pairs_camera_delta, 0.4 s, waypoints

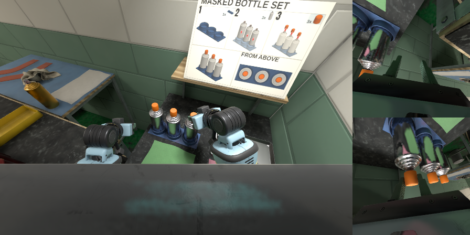R 82 -4 548, -32 -7 94, -89 35 -28, 32. L -234 39 588, 0 -9 100, -100 -1 0, 50. Base. Camera 637, 0 -63 -78

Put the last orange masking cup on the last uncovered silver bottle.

R: position x=+0 y=+7 z=+8 grip=-5 | base forward=+0 left=+0 turn_left=+0.0
